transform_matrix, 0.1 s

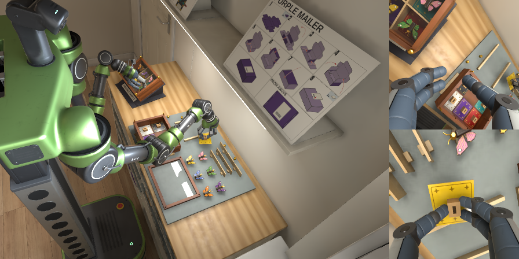R 670 64 874, -9 3 -100, -94 33 9, 13, tips 0 -15 145, 12 15 147, -12 15 147. L 412 402 1033, 50 0 -87, 61 -71 35, 24, tips 0 21 146, 12 -20 147, -12 -20 147. Base. Camera 108 -701 1982, 36 56 -75, 90 -42 11
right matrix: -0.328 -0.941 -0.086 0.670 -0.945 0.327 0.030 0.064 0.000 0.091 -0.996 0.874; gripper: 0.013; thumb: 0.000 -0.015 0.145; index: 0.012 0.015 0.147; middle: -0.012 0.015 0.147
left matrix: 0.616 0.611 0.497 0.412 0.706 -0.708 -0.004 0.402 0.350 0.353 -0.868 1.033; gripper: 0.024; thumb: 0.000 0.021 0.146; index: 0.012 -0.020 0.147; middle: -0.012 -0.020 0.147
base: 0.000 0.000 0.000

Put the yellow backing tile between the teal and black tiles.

right matrix: -0.645 -0.761 -0.070 0.653 -0.764 0.642 0.057 0.075 0.002 0.091 -0.996 0.902; gripper: 0.000; thumb: 0.000 -0.006 0.141; index: 0.012 0.006 0.143; middle: -0.012 0.006 0.143
left matrix: 0.616 0.611 0.497 0.412 0.706 -0.708 -0.004 0.402 0.350 0.354 -0.868 1.033; thumb: 0.000 0.021 0.145; index: 0.012 -0.021 0.147
